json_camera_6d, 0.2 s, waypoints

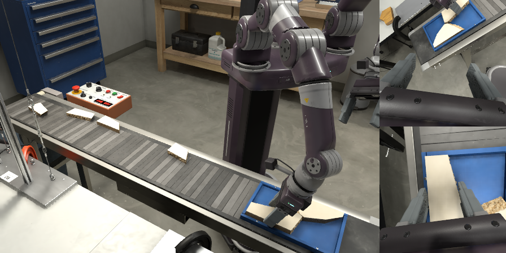R 227 236 852, -34 68 65, 42 -51 75, 55. L 483 -18 890, -42 90 -6, -36 -10 93, 94. Base. Camera 703, 1 -83 -55
{"right": {"position": [0.227, 0.236, 0.852], "rotation": [-0.844, -0.525, 0.110, 0.415, -0.510, 0.753], "gripper": 0.055}, "left": {"position": [0.483, -0.018, 0.890], "rotation": [-0.832, -0.416, -0.367, -0.358, -0.103, 0.928], "gripper": 0.094}, "base": [0.000, 0.000, 0.000]}

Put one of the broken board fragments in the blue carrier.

{"right": {"position": [0.226, 0.239, 0.856], "rotation": [-0.844, -0.524, 0.110, 0.415, -0.510, 0.753], "gripper": 0.046}, "left": {"position": [0.483, -0.019, 0.890], "rotation": [-0.832, -0.416, -0.367, -0.358, -0.103, 0.928], "gripper": 0.094}, "base": [0.000, 0.000, 0.000]}
